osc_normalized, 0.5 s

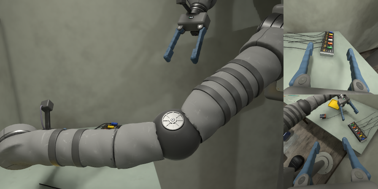R 327 271 310, -9 63 -77, 99 14 0, 84. L 477 574 91, 44 -83 -35, -88 -47 0, 124. Camera -161 899 417, 71 -65 -28, -69 -73 -5

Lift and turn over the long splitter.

[-0.001, 0.001, -0.001, 0.000, 0.000, 0.000, 0.71, 0.000, 0.000, 0.000, 0.000, 0.000, 0.000, -1.00]
